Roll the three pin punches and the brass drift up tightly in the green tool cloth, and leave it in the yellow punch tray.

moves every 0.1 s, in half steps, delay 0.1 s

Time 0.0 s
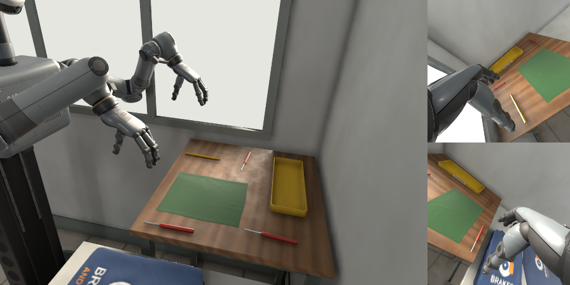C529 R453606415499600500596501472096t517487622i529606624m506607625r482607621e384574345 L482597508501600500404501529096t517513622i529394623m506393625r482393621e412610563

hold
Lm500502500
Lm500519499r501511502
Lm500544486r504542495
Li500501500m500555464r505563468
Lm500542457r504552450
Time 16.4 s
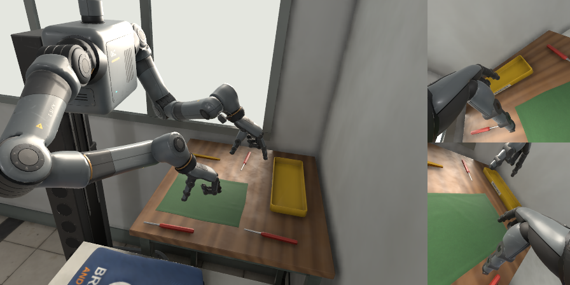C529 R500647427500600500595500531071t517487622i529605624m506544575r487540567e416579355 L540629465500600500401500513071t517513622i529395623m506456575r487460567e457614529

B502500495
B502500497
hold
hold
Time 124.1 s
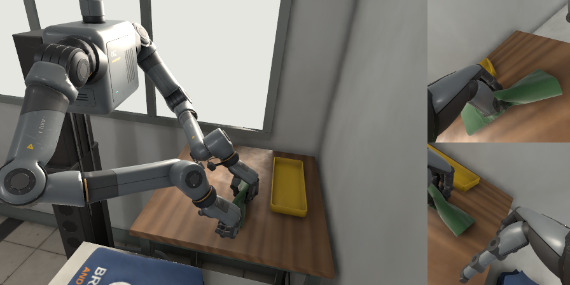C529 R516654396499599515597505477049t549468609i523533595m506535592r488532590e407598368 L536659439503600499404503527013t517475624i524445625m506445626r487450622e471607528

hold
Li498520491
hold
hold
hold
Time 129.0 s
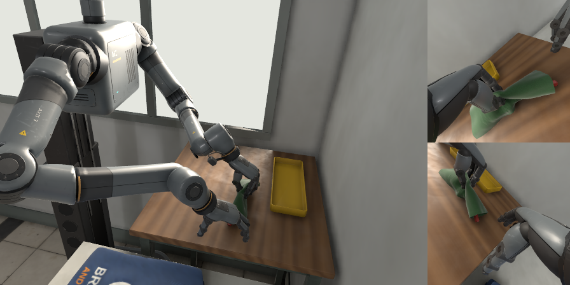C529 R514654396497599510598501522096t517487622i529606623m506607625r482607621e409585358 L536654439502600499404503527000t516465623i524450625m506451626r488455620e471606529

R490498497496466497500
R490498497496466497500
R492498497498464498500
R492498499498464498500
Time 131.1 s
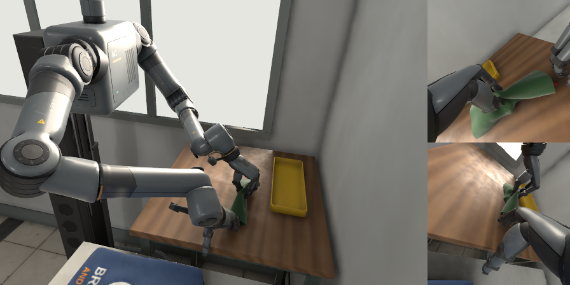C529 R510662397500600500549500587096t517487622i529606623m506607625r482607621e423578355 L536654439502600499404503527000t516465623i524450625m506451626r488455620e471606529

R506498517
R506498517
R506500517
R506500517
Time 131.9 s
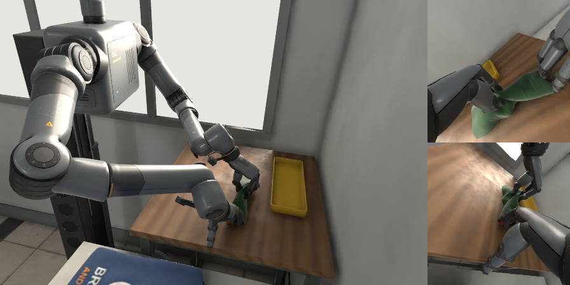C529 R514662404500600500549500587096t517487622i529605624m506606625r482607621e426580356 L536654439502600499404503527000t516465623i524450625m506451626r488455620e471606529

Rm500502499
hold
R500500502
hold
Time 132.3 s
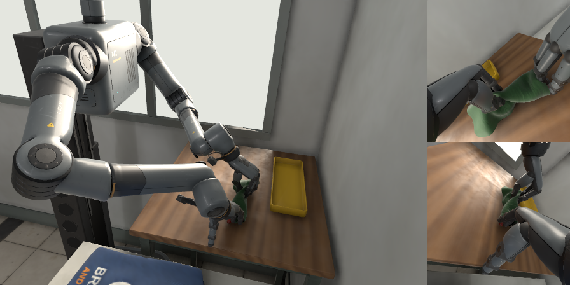C529 R514662405500600500550500587096t517487622i529605624m506607624r482607621e427580356 L536654439502600499404503527000t516465623i524450625m506451626r488455620e471606529

Ri500502499
Rm500502500
Ri500503499
hold
Rm500502500
Ri500503499
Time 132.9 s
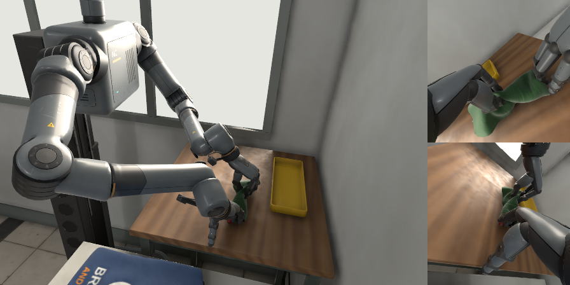C529 R514662405500600500550500587096t517487622i529606624m506607625r482607621e427580356 L536654439502600499404503527000t516465623i524450625m506451626r488455620e471606529

hold
hold
hold
R498496500
R498494498i500501500
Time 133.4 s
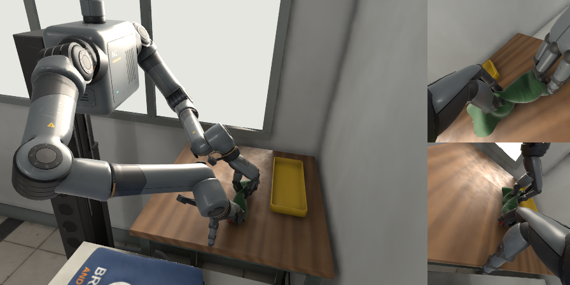C529 R514662405500600500549500587096t517487622i529608623m506608625r482607621e427580356 L536654439502600499404503527000t516465623i524450625m506451626r488455620e471606529

R495494491i500499500
R492496485m500499500
R489498478i500499501
R486500474
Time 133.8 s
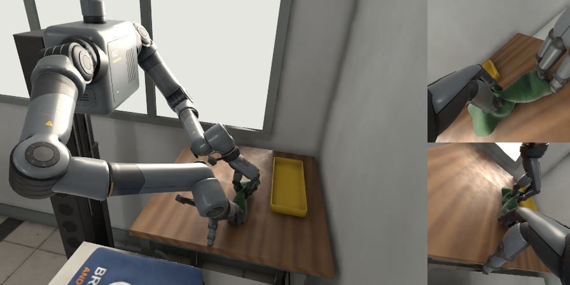C529 R513661404500600500549500587096t517487622i529607623m506608625r482607621e426579356 L536654439502600499404503527000t516465623i524450625m506451626r488455620e471606529

R486502474
R489504478
R494508487
R497510493
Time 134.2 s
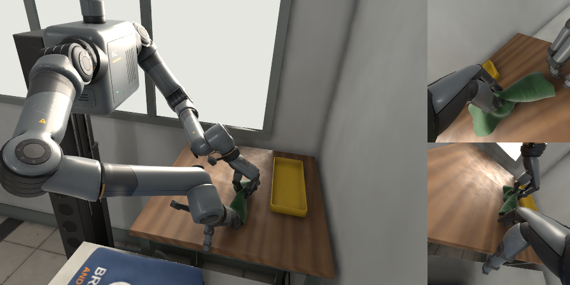C529 R511662398500600500549500587096t517487622i529605624m506608625r482607621e423577354 L536654439502600499404503527000t516465623i524450625m506451626r488455620e471606529

R498508498
R498504500
hold
hold
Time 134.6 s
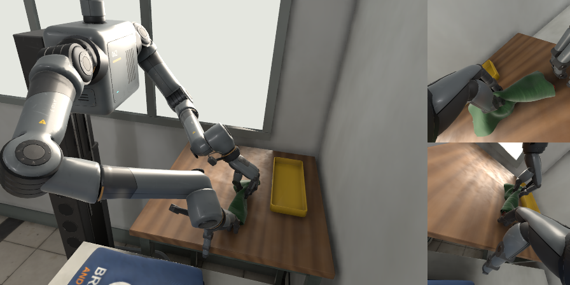C529 R510664397500600500549500587096t517487622i529604624m506608625r482607621e423578355 L536654439502600499404503527000t516465623i524450625m506451626r488455620e471606529

hold
R500500500
R500500502
R501500508
R504500515
R505500519
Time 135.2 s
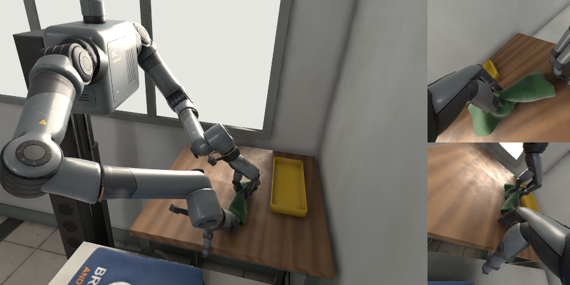C529 R511664398500600500549500587096t517487622i529604624m506608625r482607621e423578355 L536654439502600499404503527000t516465623i524450625m506451626r488455620e471606529

R505500519
R504500517
R504500515
R504500513
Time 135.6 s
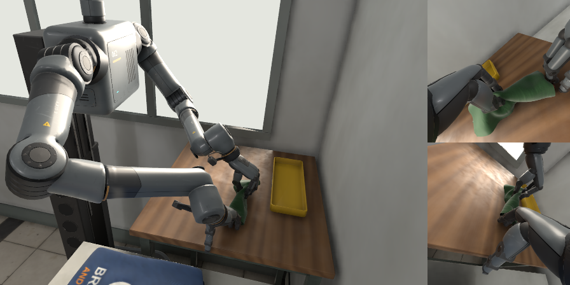C529 R512664402500600500549500587096t517487622i529604624m506607625r482607621e425580356 L536654439502600499404503527000t516465623i524450625m506451626r488455620e471606529

R504500513
R504500513
R504500515
R504502515i500503499
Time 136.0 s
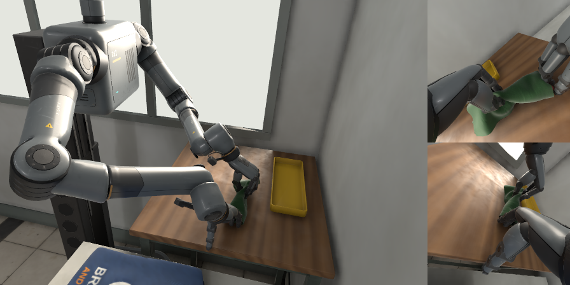C529 R513664404500600500550500587096t517487622i529604624m506606625r482607621e426581356 L536654439502600499404503527000t516465623i524450625m506451626r488455620e471606529

R504502513i500504499
Ri501505498m500504499
hold
Ri501506498m500505499
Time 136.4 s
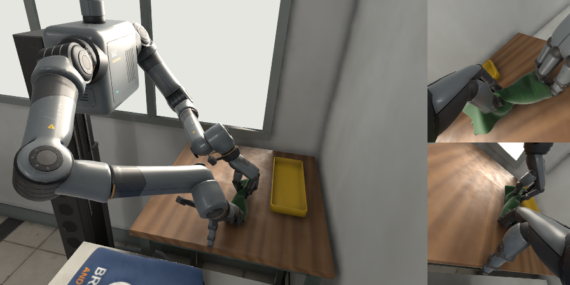C529 R514664406500600500550500587096t517487622i529603625m506604625r482607621e427582357 L536654440503600499404503527000t516465623i524450625m506451626r488455620e471606529

Ri501507497m500506499
hold
R499500504m500505500
Ri501506498
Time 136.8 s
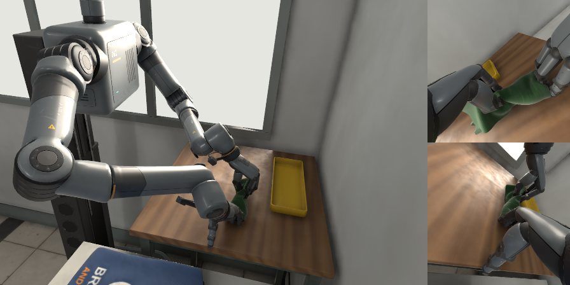C529 R514664406500600500550500587096t517487622i529605624m506606624r482607621e427582357 L536654439502600499404503527000t516465623i524450625m506451626r488455620e471606529

hold
hold
hold
Ri500502499
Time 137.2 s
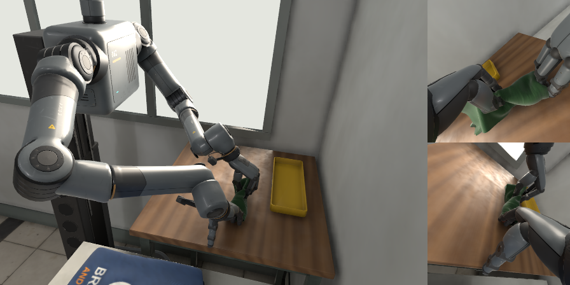C529 R514664406500600500550500587096t517487622i529608622m506609625r482607621e427582357 L536654440502600499404503527000t516465623i524450625m506451626r488455620e471606529

Rm500501500
Ri500501500
Ri500499501
Ri500498501m500500499
R500498500i500499500 L498496500
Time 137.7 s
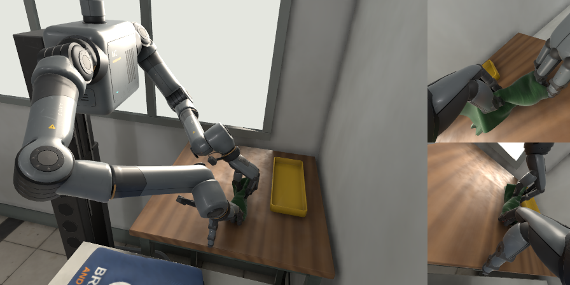C529 R514664406500600500549500587096t517487622i529609622m506609625r482607621e427582357 L536654439502600499404503527000t516465623i524450625m506451626r488455620e471606529

R498494500m500500499 L498494500
R498488498i500501500
R497484495 L500494500r500501499
R495480495i500502499m500500501 L500492500
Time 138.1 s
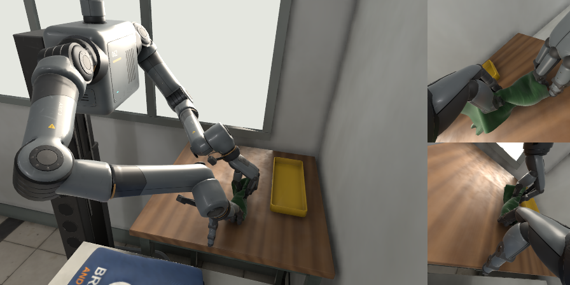C529 R514663406500600500549500587096t517487622i529604624m506608624r482607621e427581357 L536654439502600499404502527000t516465623i524450625m506451626r488455620e471606529

R495480495m500499501 L500490500
R497480495 L498490500
R497482495 L498490502
R499486496 L500490502
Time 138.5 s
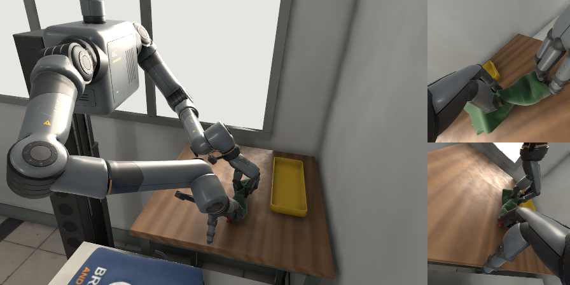C529 R513659405500600500549500587096t517487622i529606623m506608625r482607621e425578355 L536653439502600499404503527000t516465623i524450625m506451626r488456619e471606529

R498488498
L500494500
hold
hold
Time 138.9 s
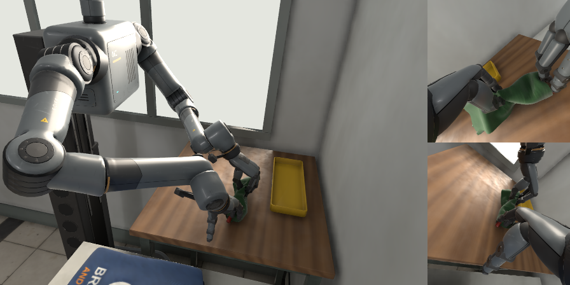C529 R513656404500600500549500587096t517487622i529606623m506607625r482607621e425577355 L536652439502600499404503527000t516465623i524450625m506451626r488456619e472606529

hold
hold
hold
R491498491
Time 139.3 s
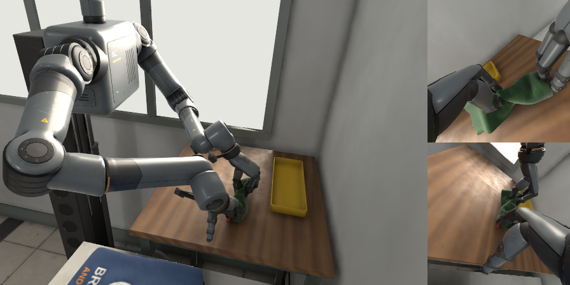C529 R513657404500600500549500587096t517487622i529606623m506607625r482607621e425577355 L536652439502600499404503527000t516465623i524450625m506451626r488456619e472606529

R485500480
R485508480
R488518484
R495522493
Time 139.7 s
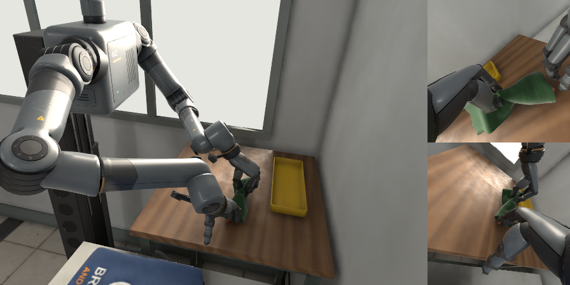C529 R511657401500600500549500587096t517487622i529606623m506607625r482607621e423576354 L536652439502600499404503527000t516465623i524450625m506451626r488456619e472606529

R500524502
R501524506
R501520504
R500510502 L498492500
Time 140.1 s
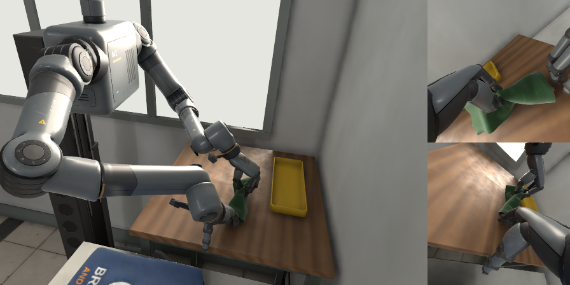C529 R510662401500600500549500587096t517487622i529606623m506607625r482607621e423578355 L536652439502600499404503527000t516465623i524450625m506451626r488456619e472606529

L498490500
L498486500
L500484502
L500482500
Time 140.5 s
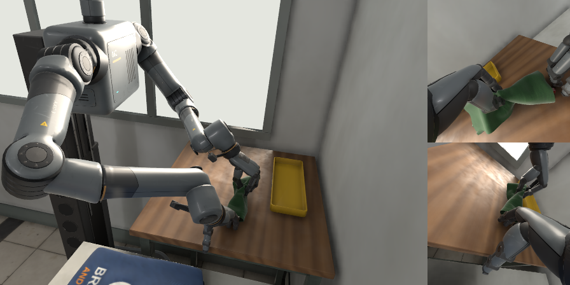C529 R510664401500600500549500587096t517487622i529606623m506607625r482607621e423579355 L536650439502600499404503527000t516465623i524450625m506451626r488456619e472606529

L500480500
L498480500
L498482502
L498486500
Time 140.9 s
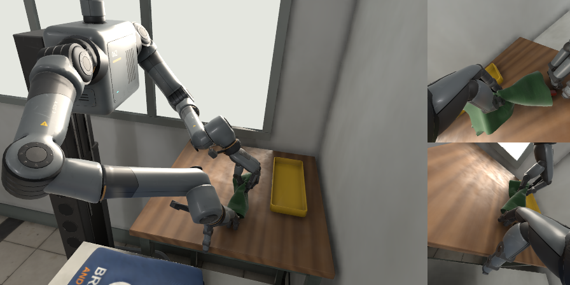C529 R510664401500600500549500587096t517487622i529606623m506607625r482607621e423579355 L536647439502600499404503527000t516465623i524450625m506451626r488456619e472606529

L500488500
hold
hold
hold
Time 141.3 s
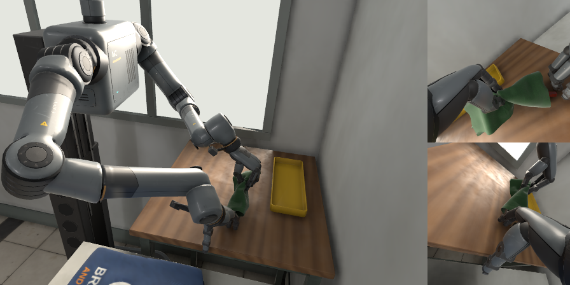C529 R510664401500600500549500587096t517487622i529606623m506607625r482607621e423579355 L536645439502600499404503527000t516465623i524450625m506451626r488456619e473605529

hold
L498498500
L496510501
L494522501e499502504
L494526501
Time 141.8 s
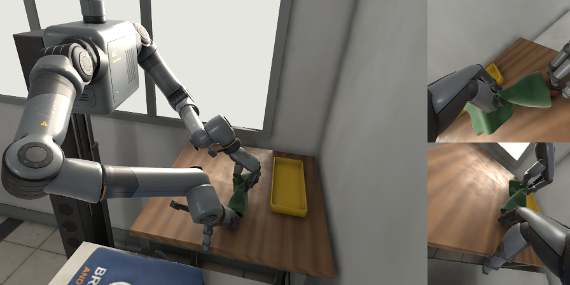C529 R510664401500600500549500587096t517487622i529606623m506607625r482607621e423579355 L536648439502600499404502527000t516465623i524450625m506451626r488456619e472606529

L492524503
L490524503
L490520503
L490518501
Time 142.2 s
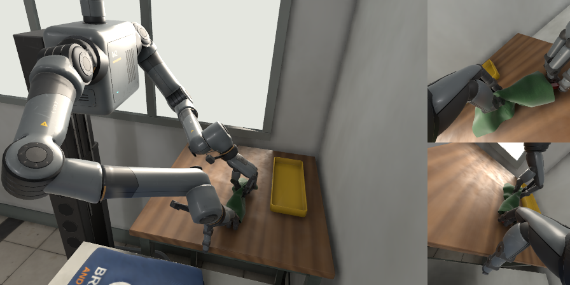C529 R510664401500600500549500587096t517487622i529606623m506607625r482607621e423579355 L534654440502600499404502527000t516465623i524450625m506451626r488456619e471607530

L492516501
L494514501
L493516503
L495516503t504473489i499518492r500499501
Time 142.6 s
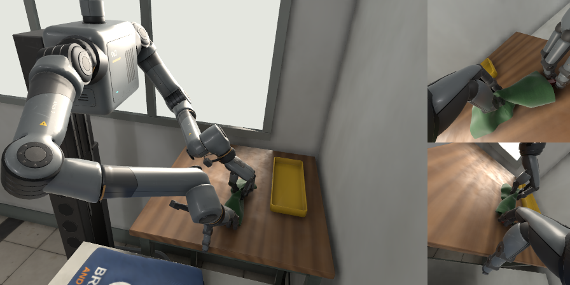C529 R510664401500600500549500587096t517487622i529606623m506607625r482607621e423579355 L533656440503600499404503527000t516465623i524450625m506451625r488456619e470608530

Lt504477491i499515493m500509495
Lt503482494i499512495m500507496r500498501
Ri500497501 Lt503487496i499508496m500506497
hold
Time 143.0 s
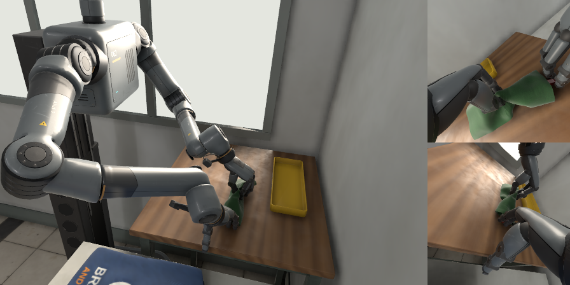C529 R510664401500600500549500587096t517487622i529606623m506607625r482607621e423579355 L533656440503600499404503527000t515466623i524451624m506451625r488455620e469608530

Ri500500501 Lt502488497i499507498m500505498
hold
Lt502489497m500504498r500499500
Lt502491498i500506498
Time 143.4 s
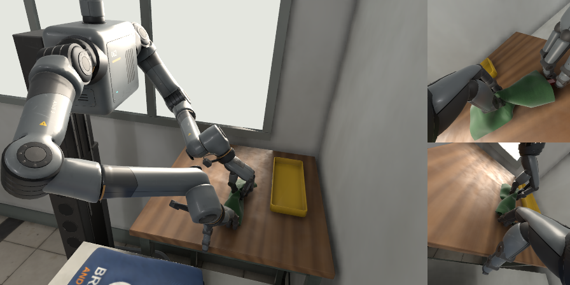C529 R510664401500600500549500587096t517487622i529605624m506607625r482607621e423579355 L533656440503600499404503527000t515467624i524451625m506451625r487454620e469608530

Lr500499501
Ri500502499 Lr500499501
Lt502490498
Lt502489497i499507497r500501500
L499520504t502494499i500501500m500498500r500495501
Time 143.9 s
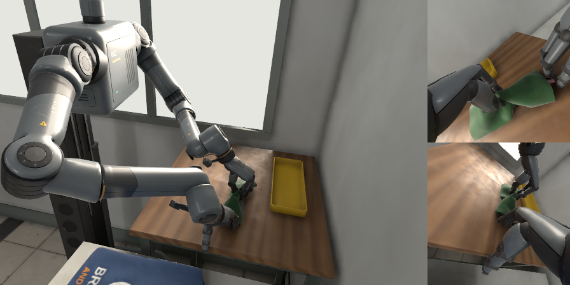C529 R510664401500600500549500587096t517487622i529603624m506607625r482607621e423579355 L533656440503600499404503527000t516467624i524451624m506451625r487452621e469608530

L501524504502500502500t501513502i502480504m500478503r498476504
L499526506t501531501i504460502m500463502r496458502
Lt500536500i504456499m500461500r496459499
L500512502t500527497i503468495m500475497
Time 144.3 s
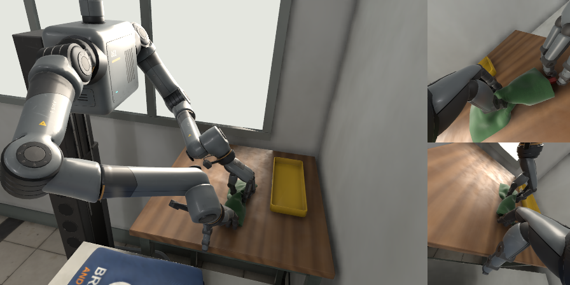C529 R510664401500600500549500587096t517487622i529602625m506607625r482607621e423579355 L533658440503600499404503527030t517478626i525432628m506432628r485431625e469608530

Lt500513498i501486497m500486497r499487497
Lt500504499i500497499m500492498
L500500502
hold
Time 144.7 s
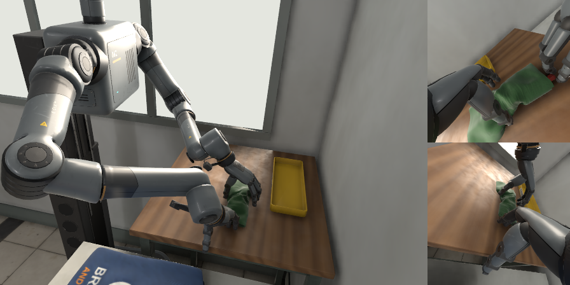C529 R510664401500600500549500587096t517487622i529602625m506607625r482607621e423579355 L533660440502600499404502527085t516504624i528402625m506404625r483403621e469608530

hold
hold
hold
hold
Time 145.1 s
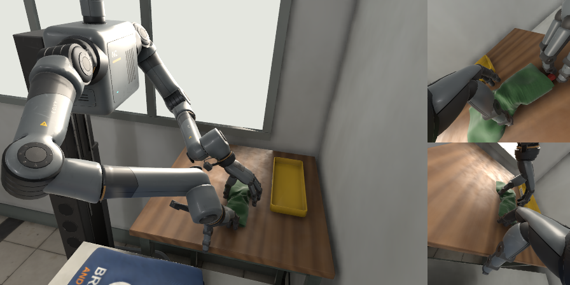C529 R510664401500600500549500587096t517487622i529602625m506607625r482607621e423579355 L533660440502600499404502527085t516504624i528402625m506402625r483402621e469608530

hold
hold
hold
hold
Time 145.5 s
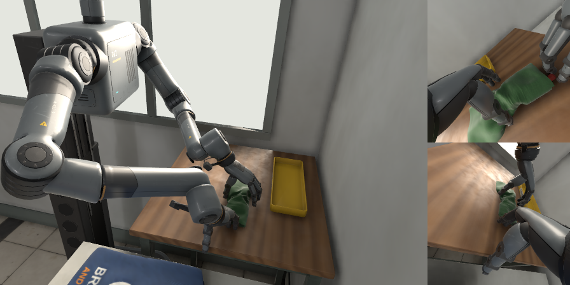C529 R510664401500600500549500587096t517487622i529602625m506607625r482607621e423579355 L533660440502600499404502527085t516504624i528402625m506402625r483402621e469608530

L500498500
L500496500
L500496500
L500488500
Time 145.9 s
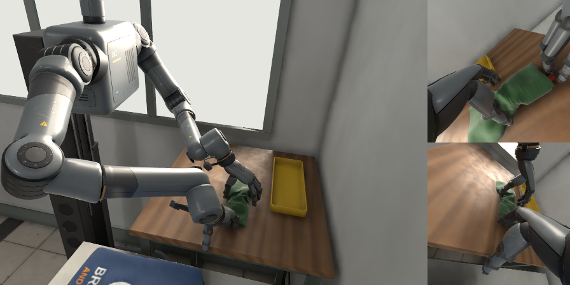C529 R510664401500600500549500587096t517487622i529602625m506607625r482607621e423579355 L533659440502600499404502527085t516504624i528402625m506402625r483402621e469608530

L500478500
L500470500
L500466500
L500468500e512490502
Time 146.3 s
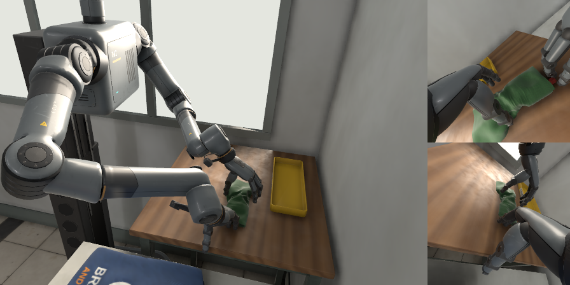C529 R510664401500600500549500587096t517487622i529602625m506607625r482607621e423579355 L533655440502600499404502527085t516504624i528402625m506402625r483402621e470608530

L500474500
L500482500
hold
hold
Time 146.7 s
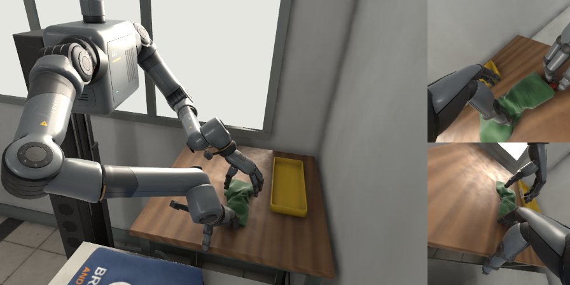C529 R510664401500600500550500587096t517487622i529602625m506607625r482607621e423579355 L533650440502600499404502527085t516504624i528402625m506402625r483402621e471606531

hold
L500498502
L503496508500502502500e492508501
L507492523497504506500e477518507
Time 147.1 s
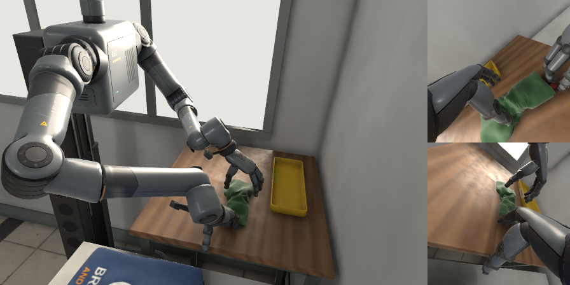C529 R510664401500600500549500587096t517487622i529602625m506607625r482607621e423579355 L533649441502600499404502527085t516504624i528402625m506402625r483402621e471606531

L512486540495506507500e460526512
L521486566495506505500e447532517
L527490593496506501500e437534519
L530496615500504500500e430534520
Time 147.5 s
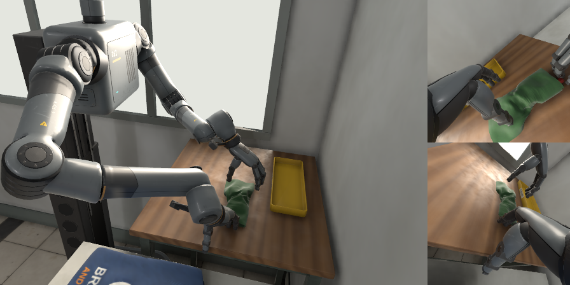C529 R510664401500600500549500587096t517487622i529602625m506607625r482607621e423579355 L536647449498600496405499531085t516504624i528402625m506402625r483402621e463612534

L528502629502502498500e431528518
L521508632505500497500e437522517
L514510615507498497500e448516513
L505510579508498497500e467510507
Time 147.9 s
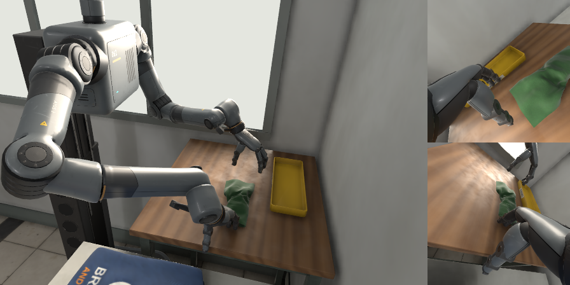C529 R510664401500600500549500587096t517487622i529602625m506607625r482607621e423579355 L542647476499600496405500533085t516504624i528402625m506402625r483402621e448618538

L501504538e483504504
hold
hold
L500500498
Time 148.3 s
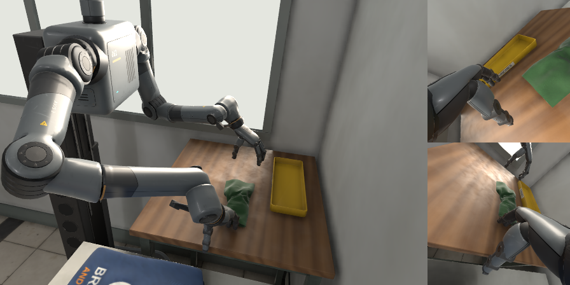C529 R510664401500600500549500587096t517487622i529602625m506607625r482607621e423579355 L542648488500600500405500532085t516504624i528402625m506402625r483402621e443619539

hold
L500500500
R502500502
R503500507
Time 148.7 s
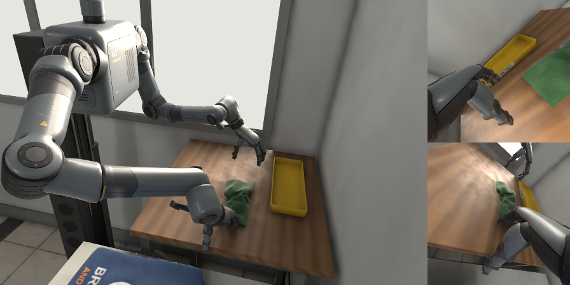C529 R510664401500600500549500587096t517487622i529602625m506607625r482607621e423579355 L542648487500600500405500532085t516504624i528402625m506402625r483402621e443619539

R503500508
R503500510
R503500510
R503500508
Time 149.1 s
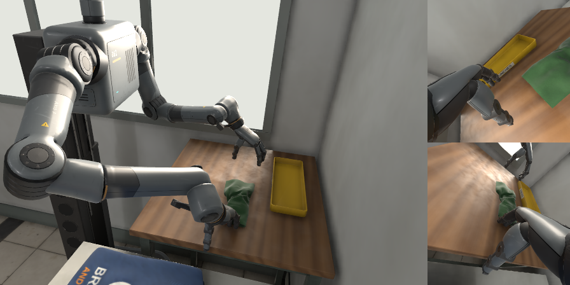C529 R511664403500600500550500587096t517487622i529602625m506607625r482607621e424580356 L542648487500600500405500532085t516504624i528402625m506402625r483402621e444619539

R503500508
R503500508
R501498506m500500499
Ri501505498
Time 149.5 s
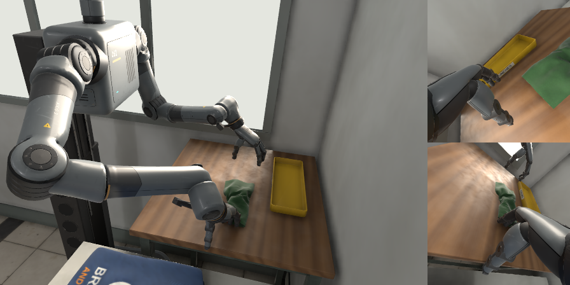C529 R512664404500600500549500587096t517487622i529602625m506607625r482607621e425581356 L542648487500600500405500532085t516504624i528402625m506402625r483402621e444619539

R500500500i501506498
Ri500505498
Ri500503499
Rm500500501
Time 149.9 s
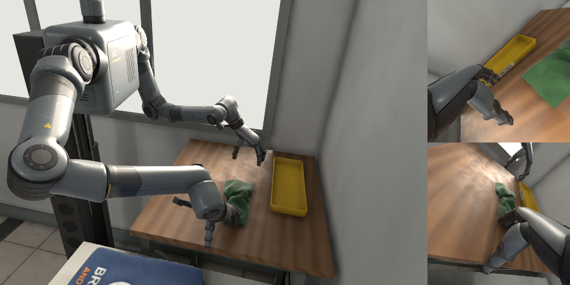C529 R512664405500600500549500587096t517487622i529606624m506607624r482607621e425581356 L542648487500600500405500532085t516504624i528402625m506402625r483402621e444619539

hold
hold
hold
hold
